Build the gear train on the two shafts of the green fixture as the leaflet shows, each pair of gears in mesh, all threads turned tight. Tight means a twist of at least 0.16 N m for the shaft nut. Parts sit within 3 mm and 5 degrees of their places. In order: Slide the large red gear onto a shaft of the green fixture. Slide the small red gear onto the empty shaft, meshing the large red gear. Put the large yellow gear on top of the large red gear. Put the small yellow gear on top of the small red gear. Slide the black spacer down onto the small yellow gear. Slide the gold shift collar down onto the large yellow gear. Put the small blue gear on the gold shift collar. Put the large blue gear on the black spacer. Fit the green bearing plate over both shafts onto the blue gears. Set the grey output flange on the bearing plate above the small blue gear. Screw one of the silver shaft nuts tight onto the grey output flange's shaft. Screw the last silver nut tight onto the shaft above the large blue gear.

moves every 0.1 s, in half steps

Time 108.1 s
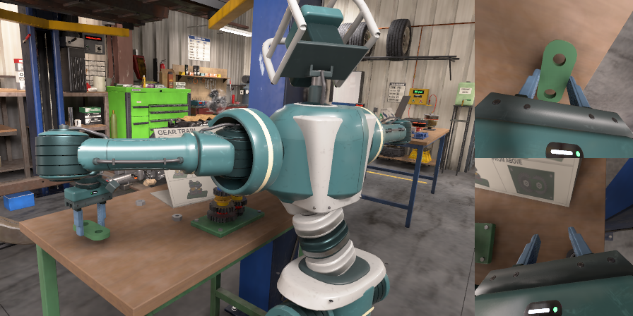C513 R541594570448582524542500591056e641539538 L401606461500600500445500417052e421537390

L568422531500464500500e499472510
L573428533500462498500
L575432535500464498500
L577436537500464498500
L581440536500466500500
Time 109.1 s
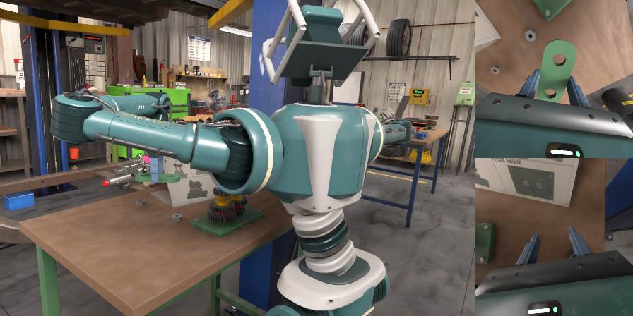C513 R541594570448582524542500591056e641539538 L441575479500600500503500400052e420522409

L591458539500470500500e511458573
L591464539500468500500e515460573
L591468541502466500500e522460577
L593472543502462498500e530460580
L593480543500460498500e536460582
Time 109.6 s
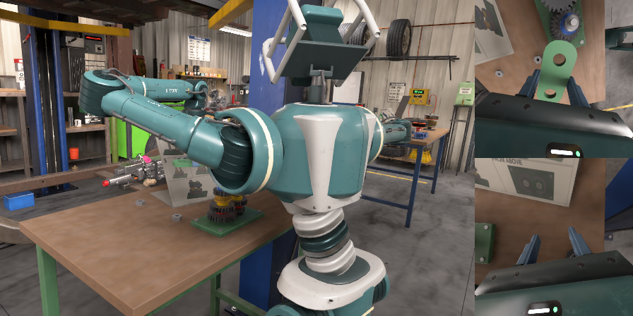C513 R541594570448582524542500591056e641539538 L468564492500600500537500407052e425511431

L593488543500456500500e544464583
L594500545502452500500e550470583
L587512544502450500500e552476576
L567518535500456498500e545484561
L544518525500466498500
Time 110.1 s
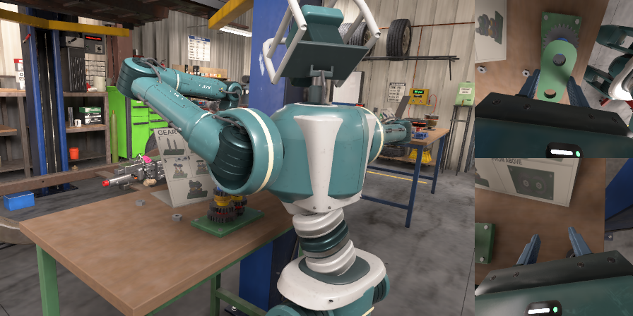C513 R541594570448582524542500591056e641539538 L491566503499600499572500430052e438503452

L523510514502482498500
L508502505502494500500
hold
L500498500
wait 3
L498500494
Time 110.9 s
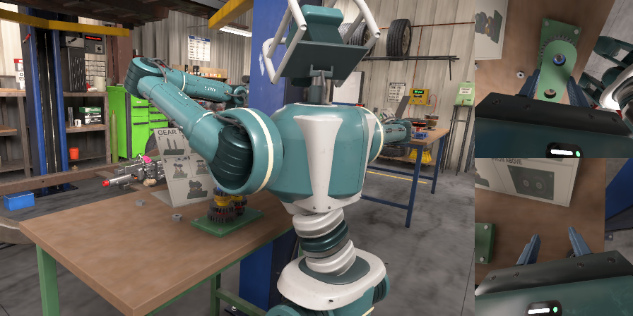C513 R541594570448582524542500591056e641539538 L495567505500600500577500437052e440503455

L495504482
L495508480
L497512490
L498518498
L500520500
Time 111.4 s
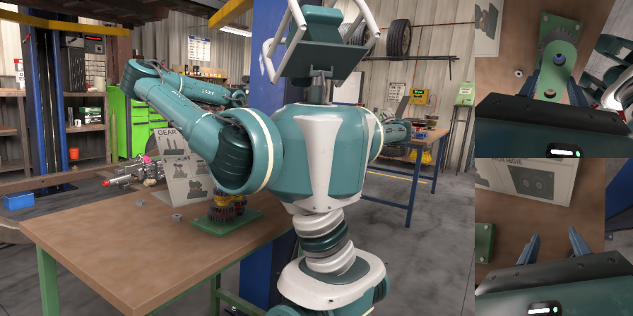C513 R541594570448582524542500591056e641539538 L494571502500600500577500437052e438504453

L502520500
L500520500
L500520500
L500520500
L498520500
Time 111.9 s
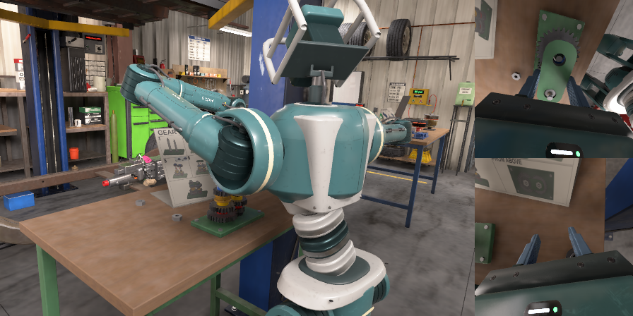C513 R541594570448582524542500591056e641539538 L494577502500600500577500437052e438507455

L498518500
L498518500
L498516500
L498512500
hold
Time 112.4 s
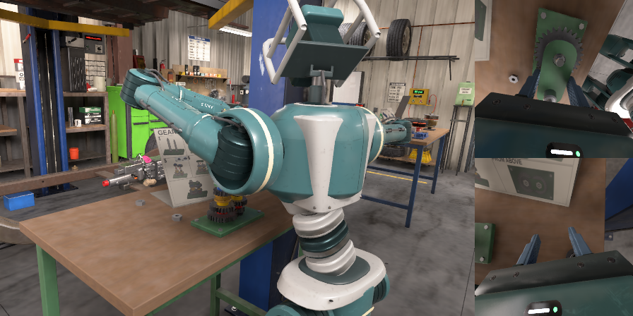C513 R541594570448582524542500591056e641539538 L494582502500600500578500437052e437510456

hold
L498502500500500500515
L498500500
hold
hold
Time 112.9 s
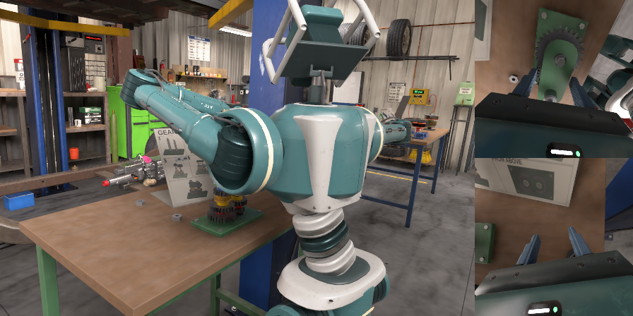C513 R541594570448582524542500591056e641539538 L494582502500600500578500437067e437510456

hold
hold
hold
L500472500
L498444500500494500500
L486440505500470500500
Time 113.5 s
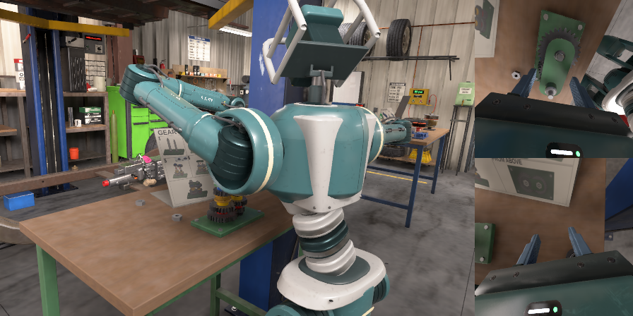C513 R541594570448582524542500591056e641539538 L493574502500600500581500441067e437507454

L471454512500444500495
L455472515500432500500
L441488518500430500497
L425508519500430500500e486498473
L415528516500432500497e482506473
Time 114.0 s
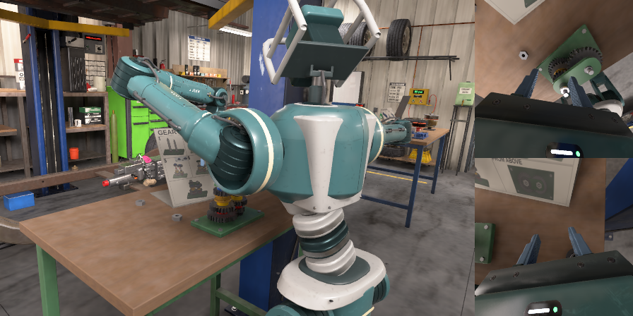C513 R541594570448582524542500591056e641539538 L478571507500600500600500500057e435503447

L419548510500432500500e478516476
L424562504500430500500
L433570495500432500500
L441576488500432500500
L447582484500430502500
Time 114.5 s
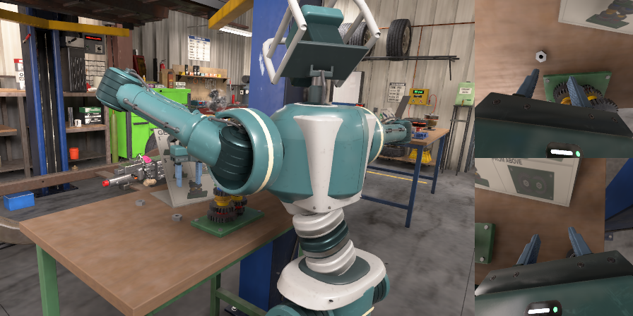C513 R541594570448582524542500591056e641539538 L460587506501600500583500556057e429510441

L453584481500432502500
L463572483500444500500
L473556486502458500500
L485530491502476500500
L496508496500492500500
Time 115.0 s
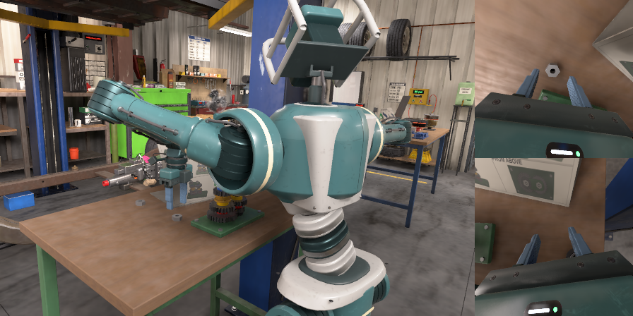C513 R541594570448582524542500591056e641539538 L451604502501600500548499587057e425517439

hold
hold
hold
R518508505
R541518509500504500500
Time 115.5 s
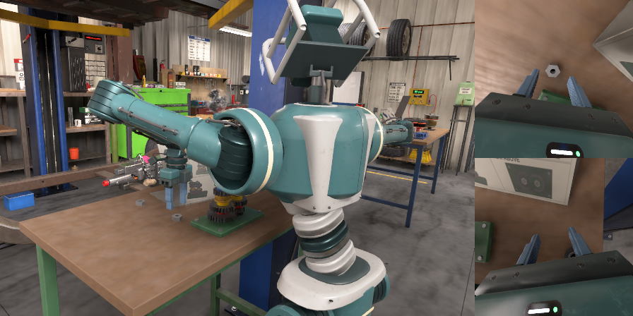C513 R544595571448582525542500591056e642540537 L451604502500600500549500587057e425517439

R561526514500510500500
R571530517500512500500
R561526516500508500500
R543518511500504500500
R522510504
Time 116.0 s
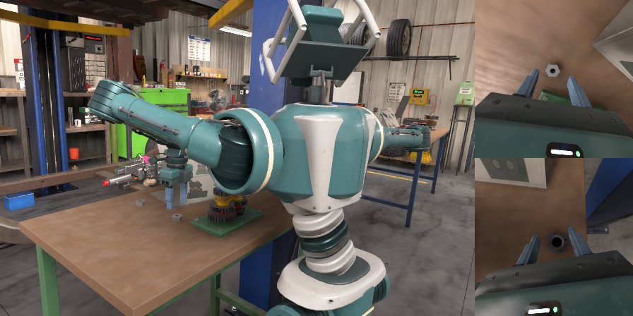C513 R558601574450582528549500587056e651542525 L451604502500600500549500587057e425517439

R508504501
hold
R502500500
hold
R500500500
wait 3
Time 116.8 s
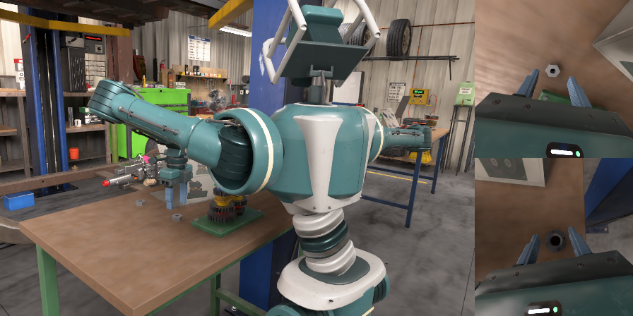C513 R559601574450582528549500587056e651543524 L451604502500600500549500587057e425517439

R498516498
R498530496
R498538496
R500538496
R500532498
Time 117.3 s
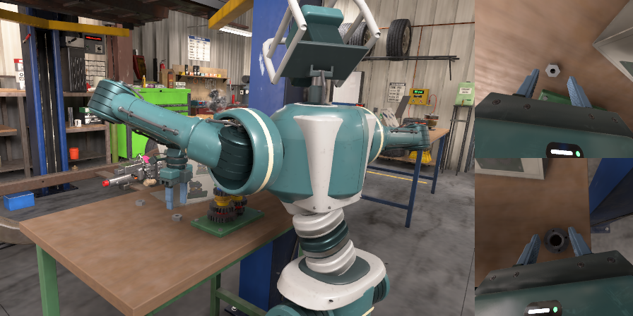C513 R559609573450582528549500587056e650542526 L451604502500600500549500587057e425517439

R500526498e494504506
R500514500e498506502
hold
R500500500
R500500500500500500469
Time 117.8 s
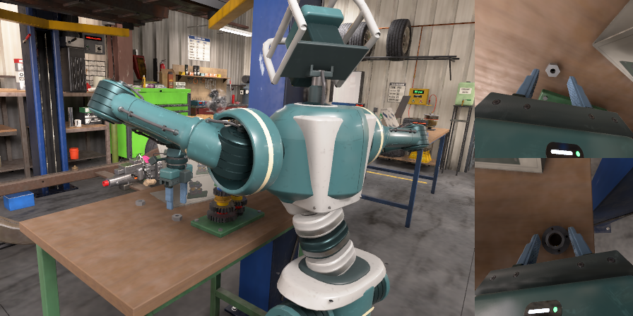C513 R559612573450582528549500587056e650542527 L451604502500600500549500587057e425517439

hold
hold
hold
hold
hold
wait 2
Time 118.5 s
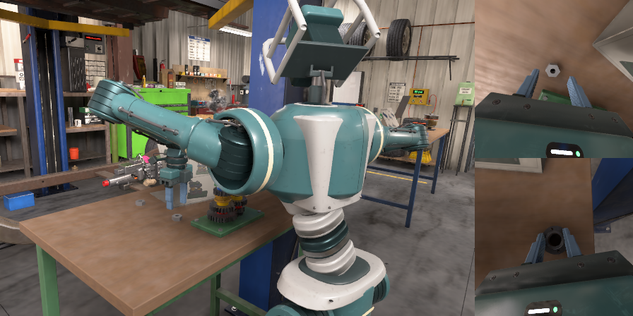C513 R559612573450582528549500587035e650542527 L451604502500600500549500587057e425517439

R496474496498498500500
R489448487498494500500
R467434464500482500500
R448432444502470500500
R437434434502464500500
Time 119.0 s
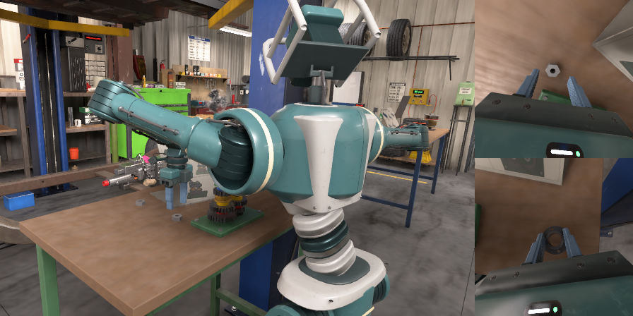C513 R552600566447582521537500593035e650542527 L451604502500600500549500587057e425517439

R435440431500464500500
R435444427498464500500
R435444427500464500500
R435444427500464500500
R435446427500464500500
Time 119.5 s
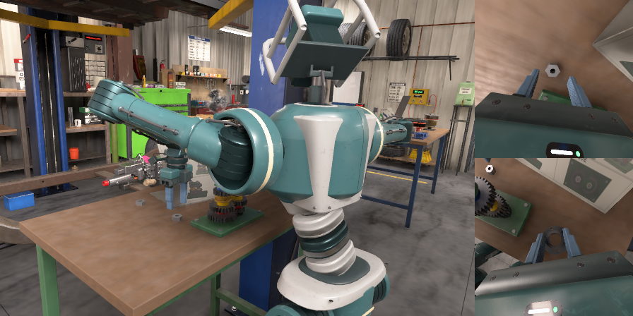C513 R534584547443582502504500600035e640538540 L451604502500600500549500587057e425517439

R435448427500464500500e434462559
R434448425500464500500
R434450425500464500500
R434454425498464500500
R432456423498462502500e401452539
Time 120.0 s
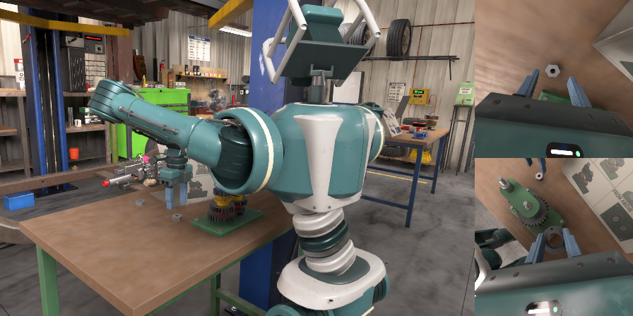C513 R516570526446583483470500595035e618526555 L451604502500600500549500587057e425517439

R432460423500462502500e394450530
R430466421500464502500e387456522
R428474419498466500500e383466517
R428488421498466500500e382476509
R430498425500468502500
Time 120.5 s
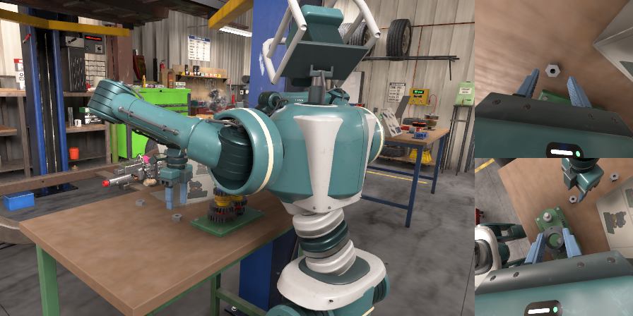C513 R497562505455582465440500580035e586515561 L451604502500600500549500587057e425517439

R446510442500476502500
R461516461498484500500
R481512481498492500500
R494504494
R500500500
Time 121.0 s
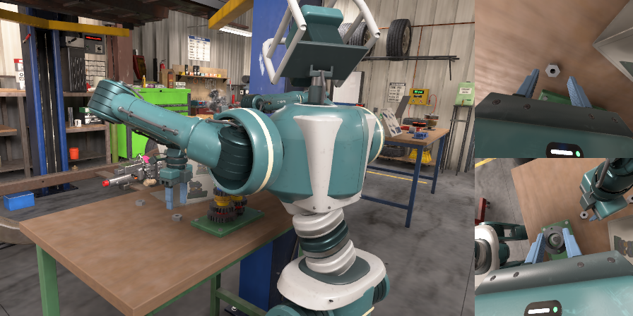C513 R488565495460582459429501571035e571516560 L451604502500600500549500587057e425517439

R500500500
hold
hold
R500500500
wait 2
R500504500
R500516498
R500522496
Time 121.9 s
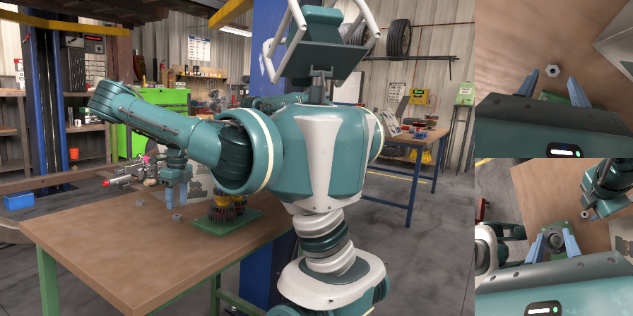C513 R488567495460582459429500571035e571517560 L451604502500600500549500587057e425517439

R498522496
R500520500
R500520502
R500520502
R500522500
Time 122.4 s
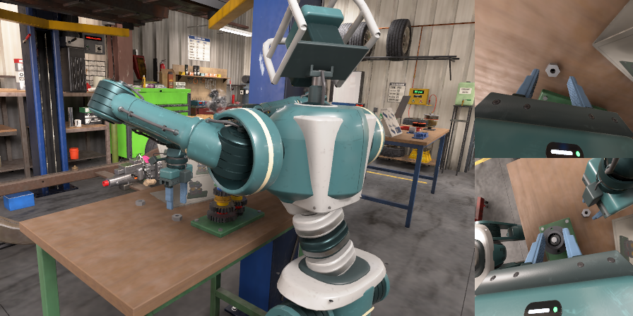C513 R487573495460582459429500571035e570519561 L451604502500600500549500587057e425517439

R500522500
R500518500
R500512500
hold
R500506500500500500500
hold
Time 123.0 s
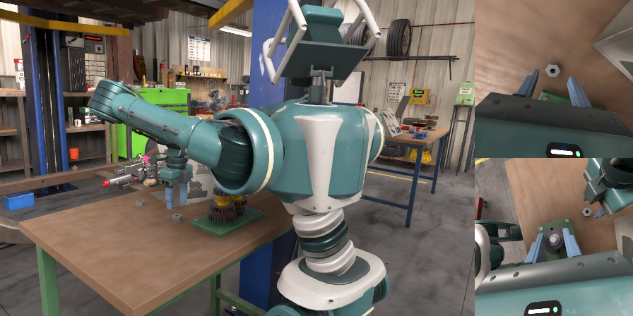C513 R487576495459582459429500571035e569521561 L451604502500600500549500587057e425517439

hold
R500504500500500498516
R500502500
R500500500
hold
hold
